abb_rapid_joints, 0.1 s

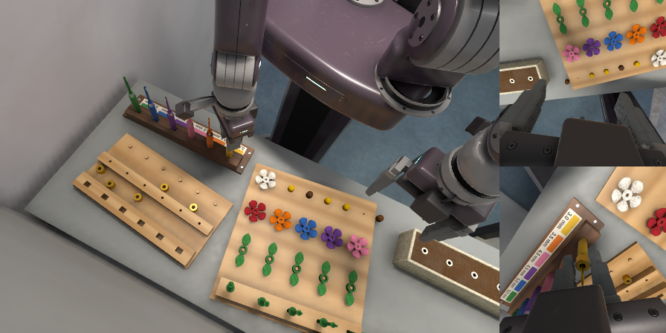R joints -40 12 60 99 0 10 -120, 267 -13 117, -1 -1 -100, 34 94 -1, 24. L joints 40 4 15 148 -2 13 -38, 208 313 246, 0 1 -100, 0 -100 -1, 94. Torso joints 806. Base. Camera 499 199 663, -36 -23 -91, -70 71 10
T_ROB_R: MoveAbsJ [-40.2,11.7,59.8,98.8,0.0,10.1,-119.8], vmax, fine, tool0;
T_ROB_R: g_MoveTo 23.8;
T_ROB_L: MoveAbsJ [39.6,4.4,14.8,147.8,-1.5,12.8,-38.0], vmax, fine, tool0;
T_ROB_L: g_MoveTo 94.0;
Set_torso [806.2];
Set_base [0.0,0.0,0.0];

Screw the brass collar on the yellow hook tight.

T_ROB_R: MoveAbsJ [-40.0,11.7,59.7,99.1,1.3,10.0,-144.8], vmax, fine, tool0;
Set_base [0.1,0.0,0.0];
